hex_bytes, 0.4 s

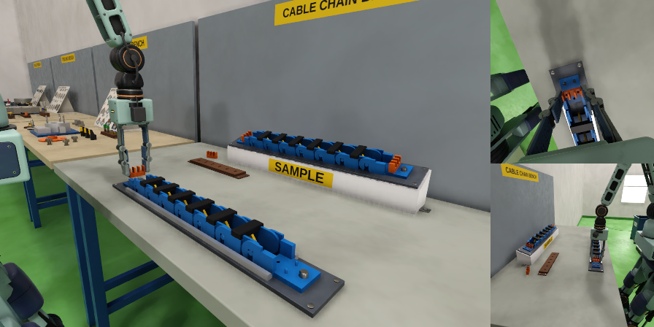R -300 215 742, -1 100 1, 71 0 71, 43. Base. Camera 282, 1 26 97, 100 -2 0

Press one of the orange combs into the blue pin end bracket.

7D77E98787F77D97FFC1A800800800
